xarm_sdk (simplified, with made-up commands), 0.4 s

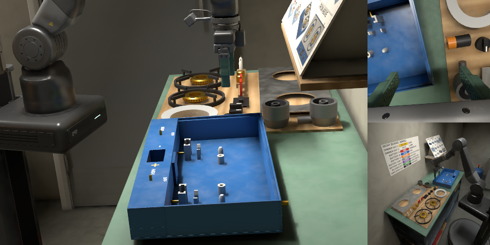R 588 10 997, -1 -1 -100, -18 98 0, 92. Base. Camera 1037 -1394 1416, -36 87 -34, 93 35 -8
arm.set_servo_cartesian([588.3, 9.5, 997.1, -179.8, -0.6, -169.5])
arm.set_gripper_position(711)
base.move(0.0, 0.0, 0.0)

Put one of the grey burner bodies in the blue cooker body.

arm.set_servo_cartesian([645.1, 82.6, 957.0, -179.8, -0.4, -167.7])
base.move(0.0, 0.2, 0.0)
